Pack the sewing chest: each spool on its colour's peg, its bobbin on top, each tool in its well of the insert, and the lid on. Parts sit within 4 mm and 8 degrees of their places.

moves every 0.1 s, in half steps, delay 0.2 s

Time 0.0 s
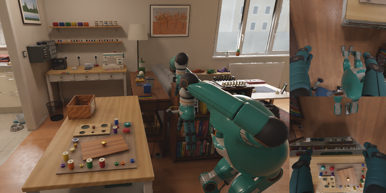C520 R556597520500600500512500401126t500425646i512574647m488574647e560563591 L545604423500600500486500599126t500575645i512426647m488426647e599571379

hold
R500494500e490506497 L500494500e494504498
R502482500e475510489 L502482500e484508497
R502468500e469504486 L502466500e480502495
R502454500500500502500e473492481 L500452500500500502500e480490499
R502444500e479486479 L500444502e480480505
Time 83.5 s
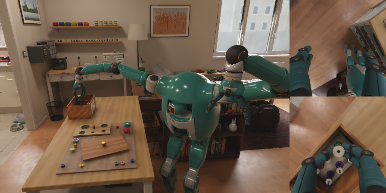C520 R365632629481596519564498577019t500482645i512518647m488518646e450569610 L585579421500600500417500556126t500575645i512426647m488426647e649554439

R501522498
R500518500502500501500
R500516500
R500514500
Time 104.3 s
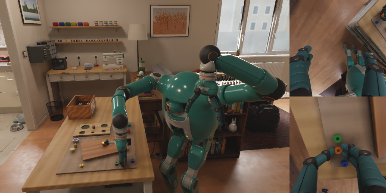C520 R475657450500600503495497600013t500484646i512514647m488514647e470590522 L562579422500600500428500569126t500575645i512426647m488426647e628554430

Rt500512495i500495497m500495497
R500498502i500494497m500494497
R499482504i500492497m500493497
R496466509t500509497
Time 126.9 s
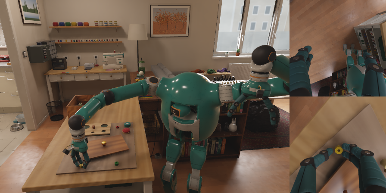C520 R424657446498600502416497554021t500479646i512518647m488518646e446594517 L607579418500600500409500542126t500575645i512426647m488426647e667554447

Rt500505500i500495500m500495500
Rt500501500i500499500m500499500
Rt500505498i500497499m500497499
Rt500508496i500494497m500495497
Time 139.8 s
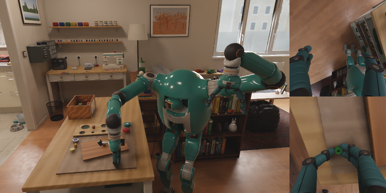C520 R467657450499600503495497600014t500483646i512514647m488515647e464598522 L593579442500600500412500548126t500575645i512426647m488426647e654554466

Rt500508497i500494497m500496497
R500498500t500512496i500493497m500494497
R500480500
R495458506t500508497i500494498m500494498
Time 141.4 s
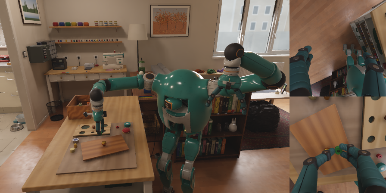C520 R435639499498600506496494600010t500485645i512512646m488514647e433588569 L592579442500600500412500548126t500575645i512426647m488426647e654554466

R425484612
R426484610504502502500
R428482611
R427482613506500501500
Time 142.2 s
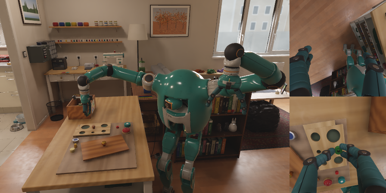C520 R404631548497599511498488599011t500485645i512512647m488514646e436570609 L593579442500600500412500548126t500575645i512426647m488426647e654554466

R425482612
R426484610503500504500
R428484611503500504500
R429482612504502502500
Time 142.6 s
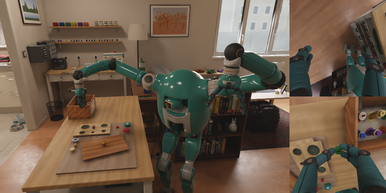C520 R388627572496599513500487599011t500485645i512512647m488514646e442562617 L593579442500600500412500548126t500575645i512426647m488426647e654554466

R433486605504500502500
R440492591
R457506568t500508497m500494498
R474516543t500509496i500494497m500493497
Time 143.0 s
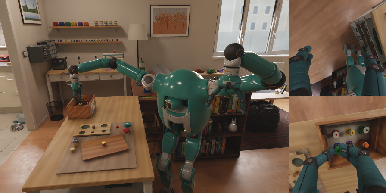C520 R373624596495599515500485599011t500485645i512512647m488514646e443561619 L593579442500600500412500548126t500575645i512426647m488426647e654554466

R486514520t500508497i500495498m500494498
Rt500506497m500495498
Rt500506498i500496499
R500498500502500501500
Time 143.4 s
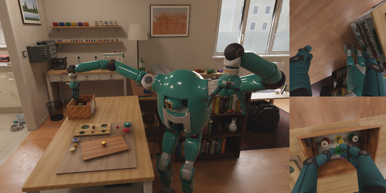C520 R366626606495599515500485599010t500485645i512512646m488514646e441564617 L592579442500600500412500548126t500575645i512426647m488426647e654554466

hold
hold
B499500500
B492496503
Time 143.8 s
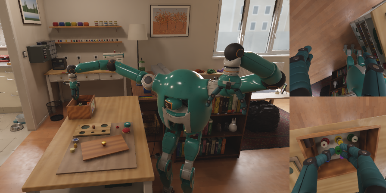C520 R366626607495599516500484599011t500485645i512512647m488514646e441564617 L593579442500600500412500548126t500575645i512426647m488426647e654554466

B480490507
B466484511
R502502510 B456479513
B451476515
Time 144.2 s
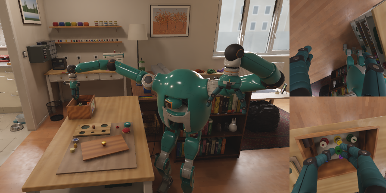C520 R366625608495599516499484599011t500485645i512512647m488514646e440564620 L594580445500600501412500547126t500575645i512426647m488426647e655554471

B451476515
B456479514
B467484511
B481491507
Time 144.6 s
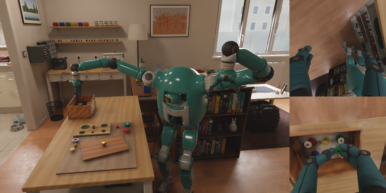C520 R366626624494599515494484599011t500485645i512512647m488514646e440564637 L601579473500600500410500543126t500575645i512426647m488426647e660554497

hold
hold
hold
hold
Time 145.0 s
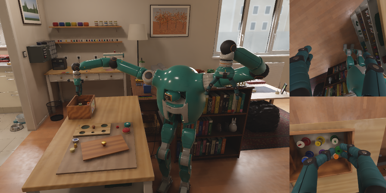C520 R365626629494599515493484599011t500485645i512512647m488514646e439564645 L604579481500600500409500541126t500575645i512426647m488426647e663554511

hold
hold
hold
R498514499
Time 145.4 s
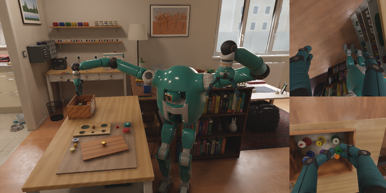C520 R365626628494599515493484598011t500485645i512512647m488514646e439564644 L604579481500600500409500541126t500575645i512426647m488426647e663554510

R496530502499500502500
R496542502
R496544502501500503500
R498542499
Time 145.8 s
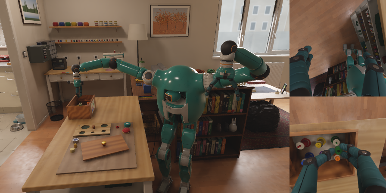C520 R365630628493599515493485599011t500485645i512512647m488514646e439565644 L604579481500600500409500541126t500575645i512426647m488426647e663554510

R500538500
R500532500
R500524500
R500520500
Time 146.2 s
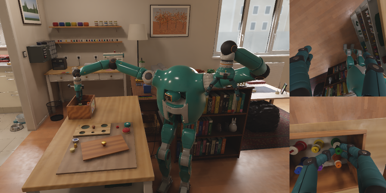C520 R365639628492599515493484598011t500485645i512512647m488514646e438566644 L604579481500600500409500541126t500575645i512426647m488426647e663554510

R500518500
R498516499
R498514499
R500510500
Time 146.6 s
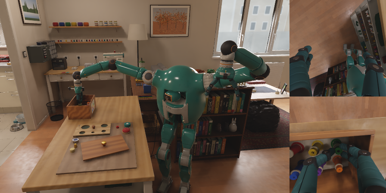C520 R365643629492599515493484598011t500485645i512512647m488514646e438568643 L604579481500600500409500541126t500575645i512426647m488426647e663554510

Rt500507497i500494498m500493498
hold
R498500499
Rt500507497
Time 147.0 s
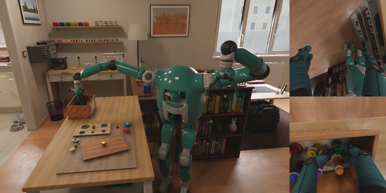C520 R365645629492599515493484598010t500486645i512512647m488514646e438568643 L604579481500600500409500541126t500575645i512426647m488426647e663554510

Rt500506498i500495498m500494498
Rt500502499i500498499m500498499
Rt500499500i500501500m500501500
Rt500498500i500502500m500502500
R500496500t500497500i500503500m500503500
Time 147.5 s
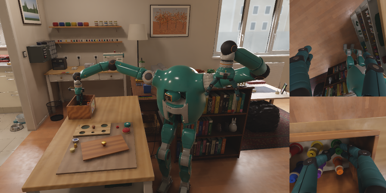C520 R365645629492599515493484598011t500485645i512513647m488515647e437569643 L604579481500600500409500541126t500575645i512426647m488426647e663554510

R500476500t500496500i500504500m500504500
R501450498t500494500i500508500m500506500
R505422496m500504500
R516408489
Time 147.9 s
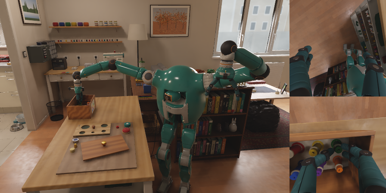C520 R364641628492599515493484598019t500481645i512516647m488519647e438568643 L604579481500600500409500541126t500575645i512426647m488426647e663554510

R544426462498498499500
R574452433497496498500
R591484415498494496500
R596504411498492496500e518476516
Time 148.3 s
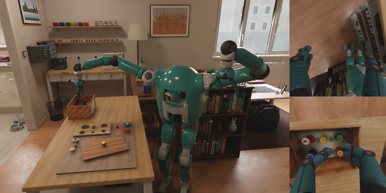C520 R369626624492599515492485599027t500478645i512522647m488522647e441560646 L604579481500600500409500541126t500575645i512426647m488426647e663554510

R596516411496490495500e512488512
R593516412494490494500e504496505
R596516411494490494500
R596516411496490495500
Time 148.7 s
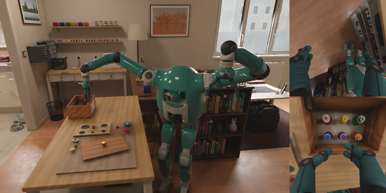C520 R389625605492599512486487598027t500478645i512522647m488522647e446554650 L604579481500600500409500541126t500575645i512426647m488426647e663554510

R596516411496490495500
R596516411496490495500
R596516411496490495500
R596516411496490495500
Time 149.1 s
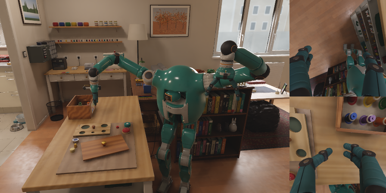C520 R412629584494599508477490597027t500478645i512522647m488522647e444556648 L604579481500600500409500541126t500575645i512426647m488426647e663554510

R596516411496490495500
R596516411496490495500
R596516411496490495500e470578414
R595518413498490496500e480570401
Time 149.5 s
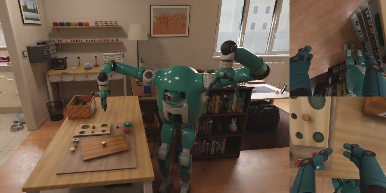C520 R433632564496600505470494595027t500478645i512522647m488522647e436569638 L604579481500600500409500541126t500575645i512426647m488426647e663554510

R584528423
R569540437499496497500
R544546459
R521544480
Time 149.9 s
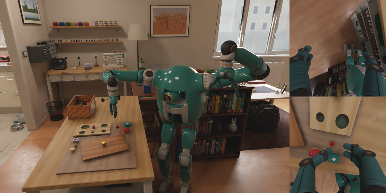C520 R452638547498600503465496593027t500478645i512522647m488522647e431584618 L604579480500600500409500541126t500575645i512426647m488426647e663554510

R506528494
hold
hold
R500500500
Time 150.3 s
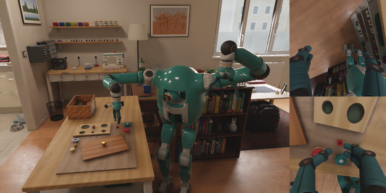C520 R457645542499600503464497593027t500478645i512522647m488522647e432591610 L604579481500600500409500541126t500575645i512426647m488426647e663554510

R500502500
R497516505
R493530508499498502500
R493540508
R495546504
